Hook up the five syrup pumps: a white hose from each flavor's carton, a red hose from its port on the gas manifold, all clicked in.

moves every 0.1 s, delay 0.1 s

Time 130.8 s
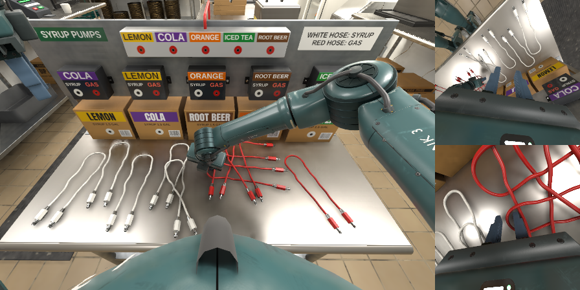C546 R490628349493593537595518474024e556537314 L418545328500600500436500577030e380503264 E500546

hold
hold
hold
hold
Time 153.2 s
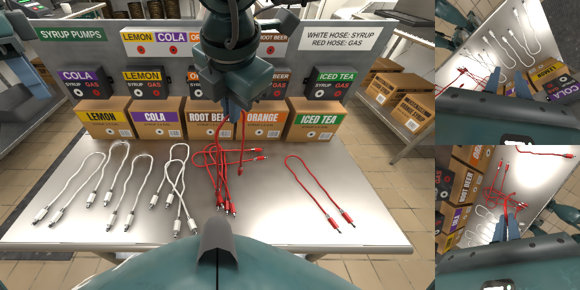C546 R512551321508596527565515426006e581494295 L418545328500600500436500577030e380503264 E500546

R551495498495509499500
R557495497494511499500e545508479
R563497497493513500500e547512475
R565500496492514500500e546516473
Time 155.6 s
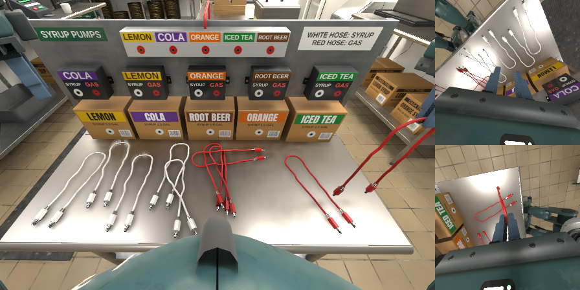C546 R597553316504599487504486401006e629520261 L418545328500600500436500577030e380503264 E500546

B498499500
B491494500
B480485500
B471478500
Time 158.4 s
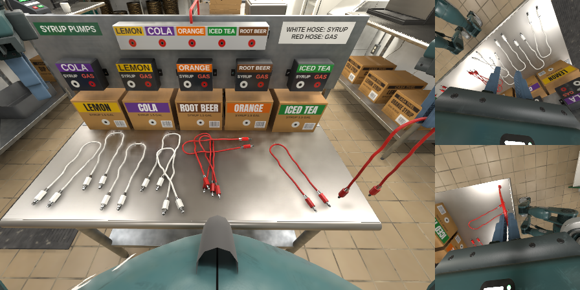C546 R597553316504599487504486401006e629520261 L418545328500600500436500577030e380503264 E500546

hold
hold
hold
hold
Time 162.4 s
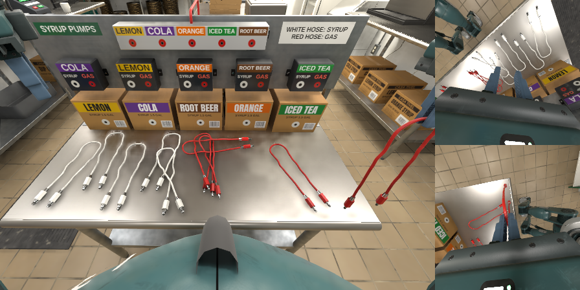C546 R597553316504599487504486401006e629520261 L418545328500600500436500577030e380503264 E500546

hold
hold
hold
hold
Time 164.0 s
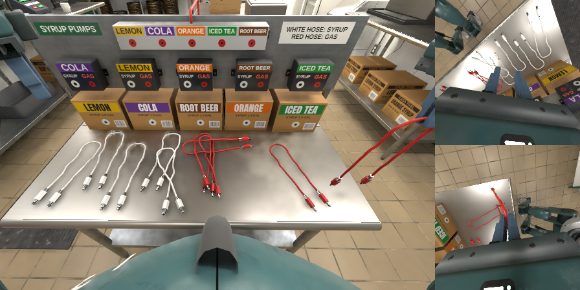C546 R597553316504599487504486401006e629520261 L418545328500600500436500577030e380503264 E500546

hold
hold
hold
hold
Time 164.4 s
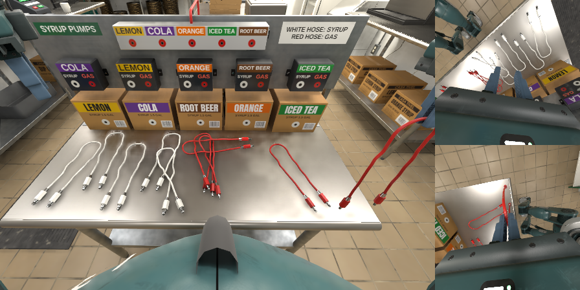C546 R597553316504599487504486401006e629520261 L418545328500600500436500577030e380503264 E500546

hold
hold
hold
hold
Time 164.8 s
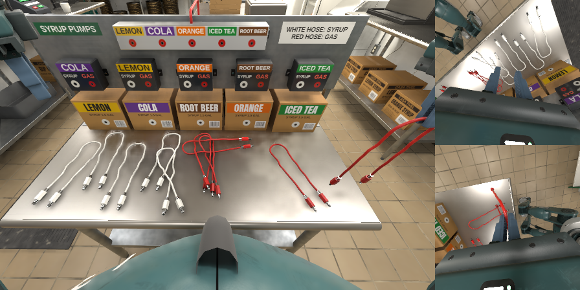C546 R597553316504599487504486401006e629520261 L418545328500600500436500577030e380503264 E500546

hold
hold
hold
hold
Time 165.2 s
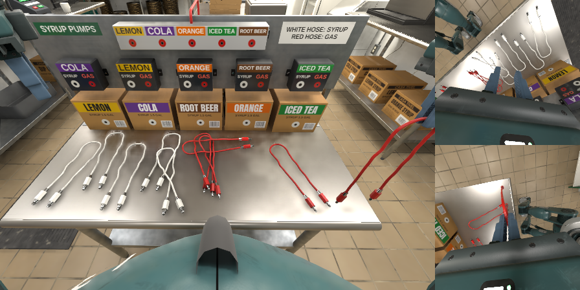C546 R597553316504599487504486401006e629520261 L418545328500600500436500577030e380503264 E500546

hold
hold
hold
hold
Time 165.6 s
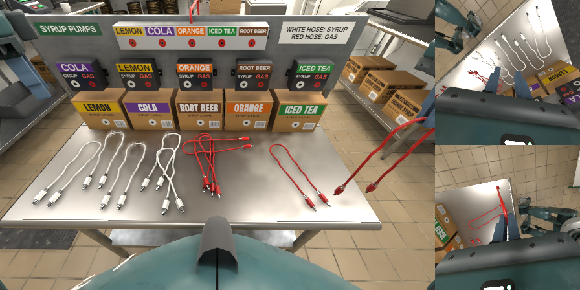C546 R597553316504599487504486401006e629520261 L418545328500600500436500577030e380503264 E500546

R503503498
R506507497499500500500
R510512495498500500500
R512515493498500500500
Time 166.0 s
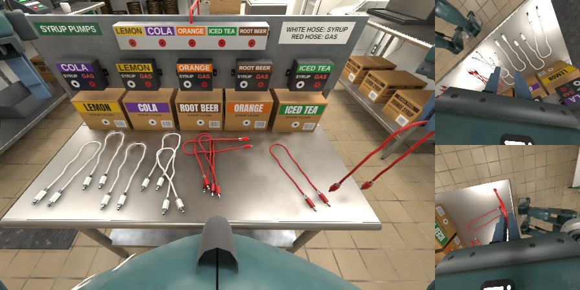C546 R599555315504599486504485401006e630521260 L418545328500600500436500577030e380503264 E500546

R511516493498501500500
R509516495498501500500
R505512498
R502510501
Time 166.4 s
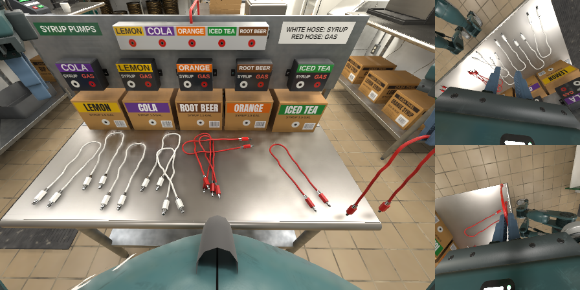C546 R603562313504598483503483402006e632526256 L418545328500600500436500577030e380503264 E500546

R500509507501500500500
R499510514
R498509523502500500500
R497507529504500500500
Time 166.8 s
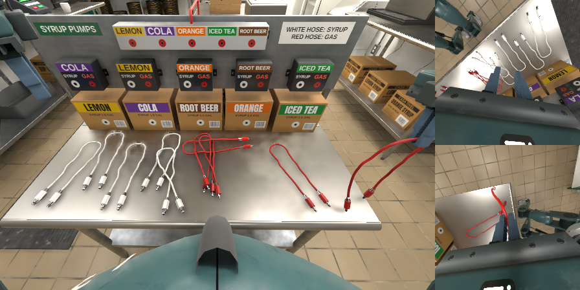C546 R603566317504599484503483401006e631526258 L418545328500600500436500577030e380503264 E500546

R497507532505501500500
R497508533505501500500e491491518
R497511536505501500500
R496513537507501500500
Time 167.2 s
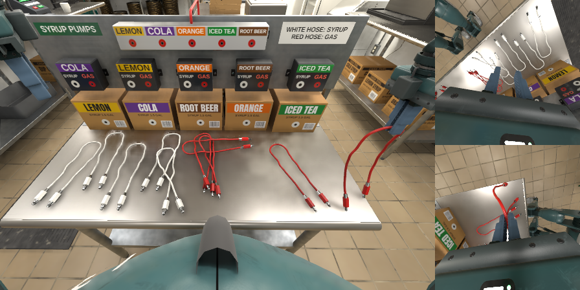C546 R602570333504600491501491400006e627522269 L418545328500600500436500577030e380503264 E500546

R496516536507500500500
R497516534507500500500
R497513526506501500500
R497510518505501500500
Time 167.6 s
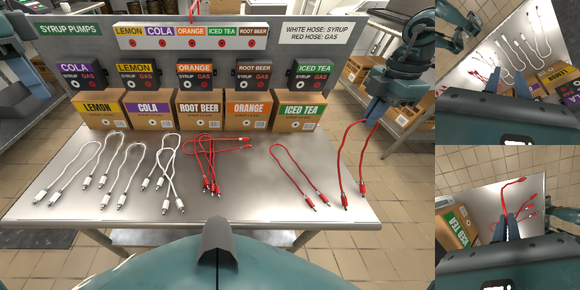C546 R600577347504600500501500400006e623522276 L418545328500600500436500577030e380503264 E500546

R499507512503500500500
R499506510503500501500
R498510515504500501500
R497516522505500500500
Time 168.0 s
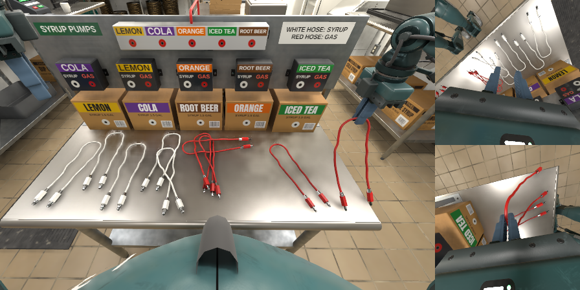C546 R599580353503600505500505400006e621524279 L418545328500600500436500577030e380503264 E500546

R496523528507500500500
R496529532508500500500e489506516
R497533532508500500500e488509517
R497535530509501500500
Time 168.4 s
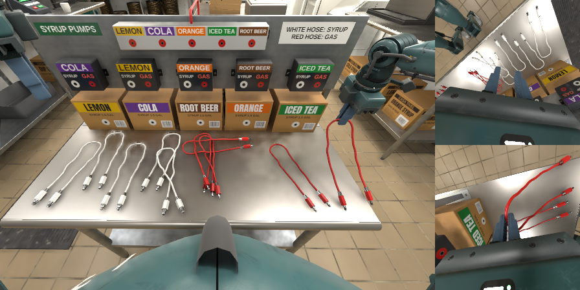C546 R598590365503599514500514401006e618526284 L418545328500600500436500577030e380503264 E500546

R497538527508501500500
R497538525508500500500
R497537521507500500500
R497536517506500500500
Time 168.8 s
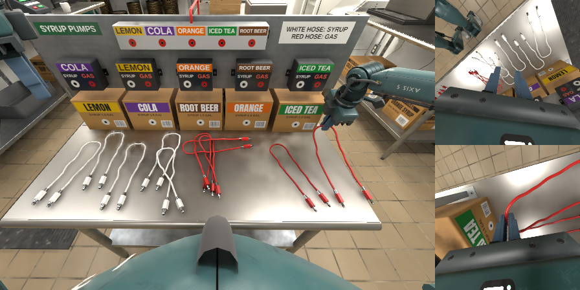C546 R597608377503596526500526404006e612535292 L418545328500600500436500577030e380503264 E500546

R498535514505500500500
R499532511504500500500
R499530507503500500500
R499527505503500500500
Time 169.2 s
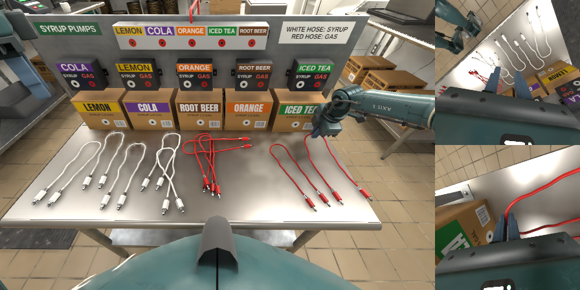C546 R596623382503595532500532405006e608543296 L418545328500600500436500577030e380503264 E500546

R499521503
R499513502501500500500
R500506501
hold
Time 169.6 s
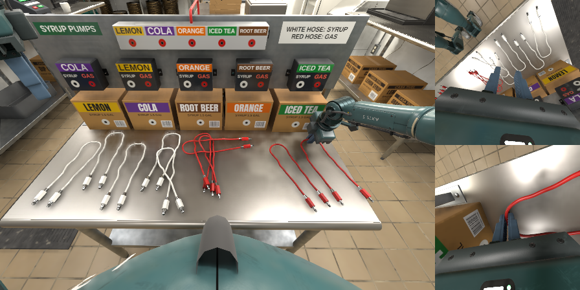C546 R596629383503594534500534406006e606547297 L418545328500600500436500577030e381503264 E500546

hold
R500503500500500500515
hold
hold
hold
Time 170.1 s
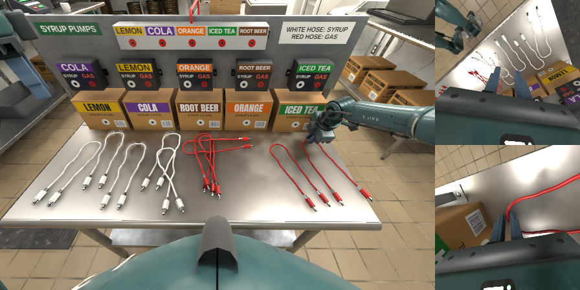C546 R596628384503594535499535406016e606547297 L418545328500600500436500577030e381503264 E500546

hold
hold
R500504495
R500499493
R500491491
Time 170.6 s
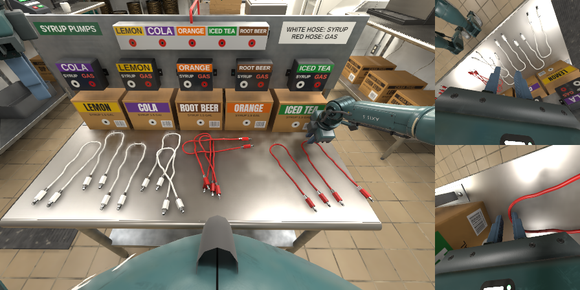C546 R596628384503594535500535406020e607546296 L418545328500600500436500577030e381503264 E500546

R502476487
R505466481498500499500e520475483
R514472469495500499500e523478477
R523482460493500499500e526484470
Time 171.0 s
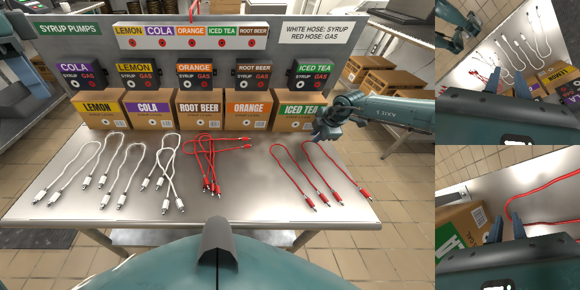C546 R597618377504594533500533406021e615538289 L418545328500600500436500577030e380503264 E500546

R531492451491499499500
R535498446489499499500
R537500445489499499500
R537501444489499498500
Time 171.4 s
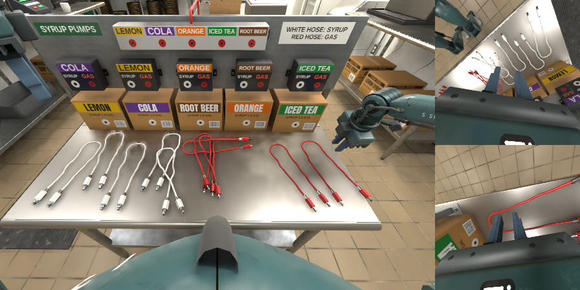C546 R611615355506598520501520402021e626536273 L418545328500600500436500577030e380503264 E500546

R536501445489499498500
R535503447489499498500
R528511457491499499500
R520519469494500499500
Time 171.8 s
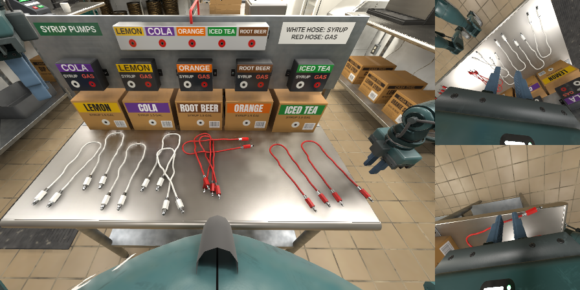C546 R626616332508600505503505400021e633537258 L418545328500600500436500577030e380503264 E500546

R511526482496500499500
R502529493
R494524499
R488515500
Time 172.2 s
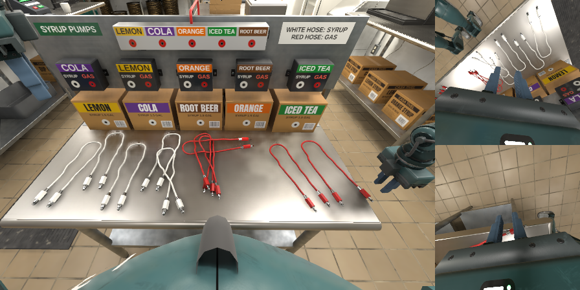C546 R629627325509600500503500400021e632540258 L418545328500600500436500577030e380503264 E500546

R484507501
R483503500
R482500500
R482499500
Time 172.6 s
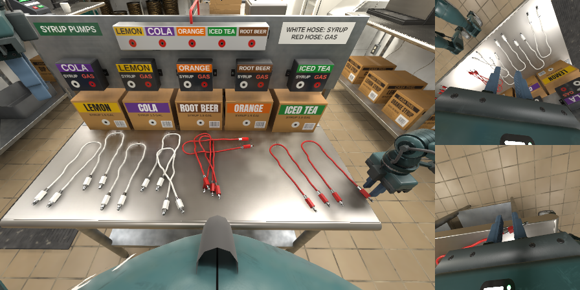C546 R623630325509600501503500400021e632540260 L418545328500600500436500577030e380503264 E500546

R483500501
R486499500
R493494500
R499487500
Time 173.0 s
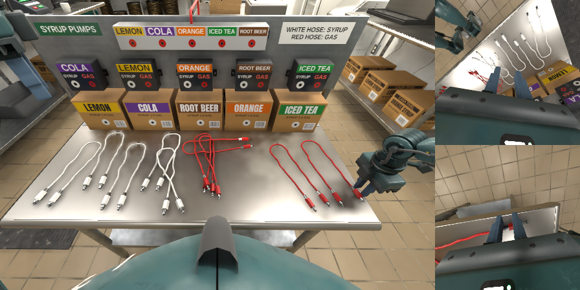C546 R616629325509600501503500400021e631540261 L418545328500600500436500577030e380503264 E500546

R503476500
R505468500
R504471500
R503481499
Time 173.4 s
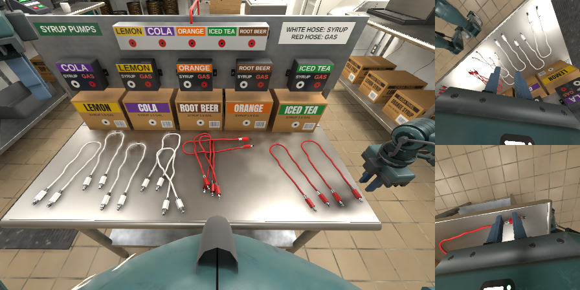C546 R617618326509600501503501400021e633538257 L418545328500600500436500577030e380503264 E500546

R501491500
hold
hold
hold
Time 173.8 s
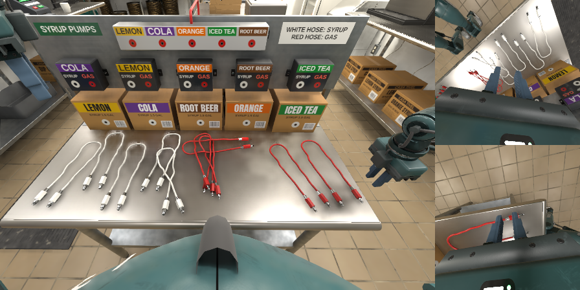C546 R618615325509600501503500400021e633538256 L418545328500600500436500577030e380503264 E500546

hold
R495499502500497499500 L503504503501502499496
R488498504500494498500 L507510507501506499500
R478497508501489497500 L513519513502511497500
R468496513502483495500 L520526518503516496500
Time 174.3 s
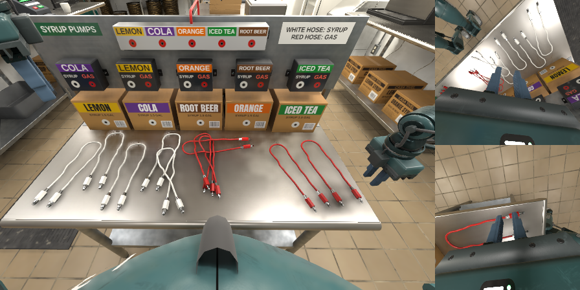C546 R614614327511599502510500400021e632537259 L420548330502600501441500580026e381504266 E500546

R457494517503478494500e489491528 L524532522503520495500
R449493519503474493500e485491535 L526535523503521494500
R448493519504474493500e485493532 L521529519502517494500
R449494517505475494500e483494531 L516522514502514495500
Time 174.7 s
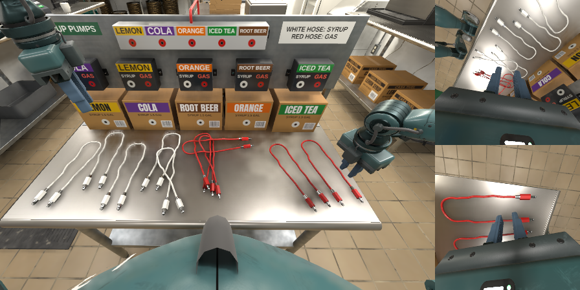C546 R598612333517598509538502408021e628534269 L429560338509600503463500593026e383507273 E500546

R459496514504480496500 L511514509501509497500
R468497511503485497500 L508510507501506498500
R479498507503490499500 L511514509501509497500e505502510
R486499504502493499500 L515521512501513496500
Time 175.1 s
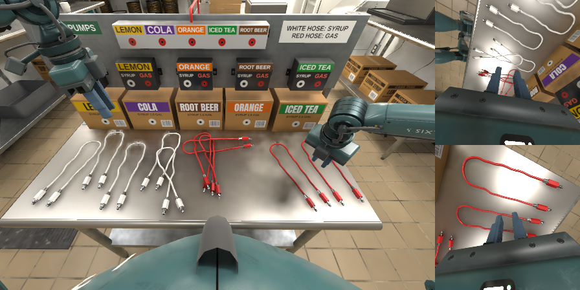C546 R578609340520596522566503425021e621532282 L435567343515599503479500598026e386509279 E500546

R485499504502493499500 L518525514501515495500
R478499507502490499500 L519526514500515495500
R465498511504485498500 L515520511500512496500
R456498513505481497500 L510512508501508497500
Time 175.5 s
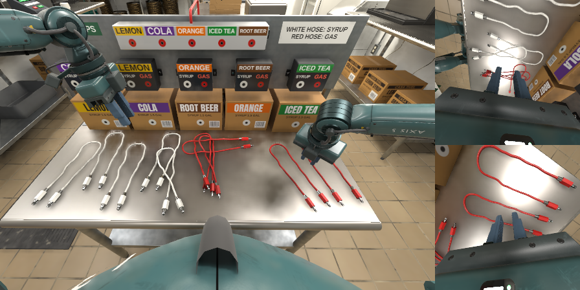C546 R569609342518594528576504435021e616532288 L443579349522597499501501600026e390515287 E500546

R452497513506479498500 L508511506500507498500
R456497512506481499500 L510515507500509497500
R465499510505485499500 L516522511500514496500
R476500507503490499500 L519527513499517495500
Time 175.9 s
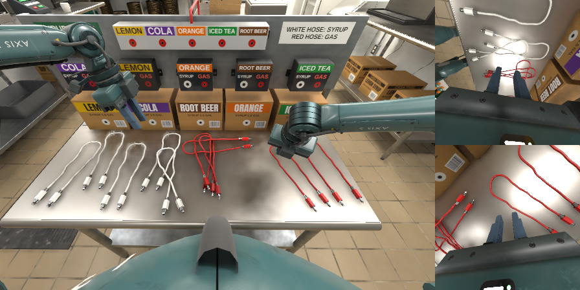C546 R550608348511591540592506461021e606532297 L447585352527596496515500599026e394519293 E500546

R484499504502493500500 L518524511499515495500
R486499504502494500500 L514518508499511496500
R479499505503491500500 L509512506499508498500
R467500508504487500500e480498513 L508512505499506498500
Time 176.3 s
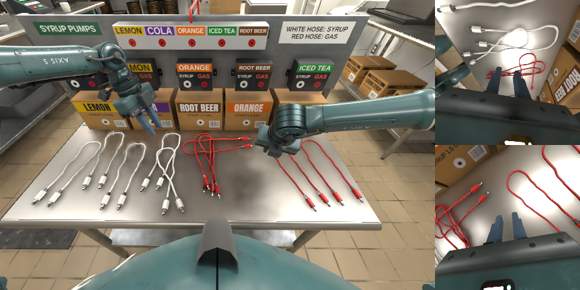C546 R542608350507589545596506472021e602532300 L454594357531594488535500594026e401526300 E500546

R455500511505482500500 L512519508499507498500
R445499513506479501500 L518527512499509497500
R440501513507477502500 L522533514499508498500
R439502514507477502500 L521534514500505499500
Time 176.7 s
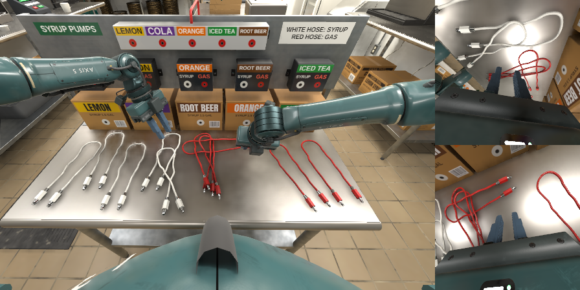C546 R524608354495586551600508496021e593533305 L459602360532593483545501590026e408532305 E500546

R439504515507478502500 L516526510e524515511
R444508516506480503500 L509516507
R456515518504485503500 L504506504
R469521519503491502500 L502502501500500500500
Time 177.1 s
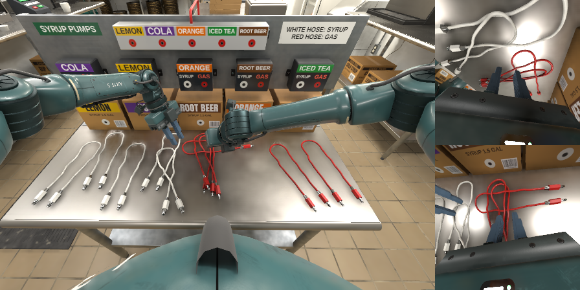C546 R498610361475580554595510529021e578537311 L466613365533593482549500587026e418540310 E500546

R483520515
R493514510500499500500
R499507506
hold
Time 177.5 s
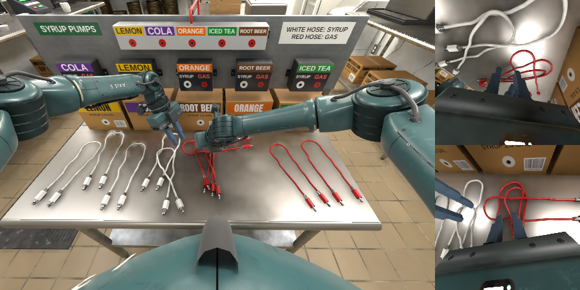C546 R488618367470579554592510537021e569544313 L467614365533593481549500587026e419540310 E500546

R501500500
hold
R500500501 L500501500
R499503503 L502506500
R497507505 L504513500
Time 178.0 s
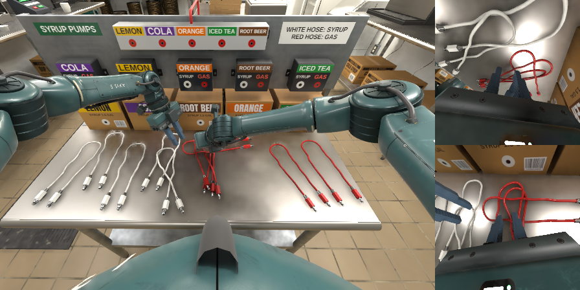C546 R488619368470579554592510537021e569544313 L467615365533593482549500587026e419541310 E500546

R494513510 L507521501
R492516513501500501500 L509527502
R492516512 L507527501
R494513510 L504523500
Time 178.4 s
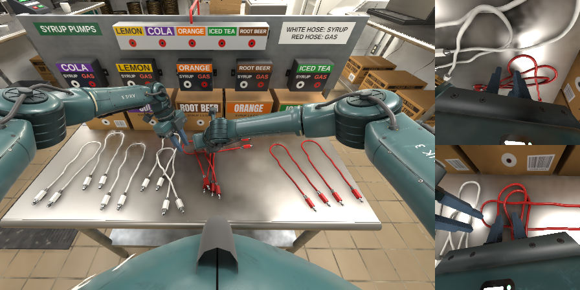C546 R485625373469578554592511537021e563549313 L470626365533593481549501587026e424548311 E500546

R496510508 L502517500
R497508506 L501512500
R498504503 L500506500
L500504500
